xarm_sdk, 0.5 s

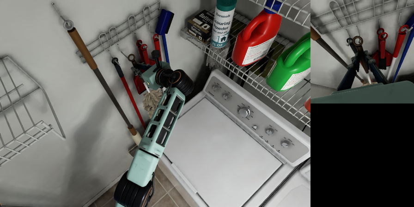R 535 467 531, -8 89 -45, 100 7 -3, 18. Camera 317 -57 1177, 22 45 -86, 77 -62 -13
arm.set_servo_cartesian([535.3, 467.2, 531.3, -176.1, -63.2, 90.5])
arm.set_gripper_position(113)

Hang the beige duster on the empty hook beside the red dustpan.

arm.set_servo_cartesian([533.0, 477.7, 524.6, -174.9, -63.2, 90.9])
arm.set_gripper_position(0)
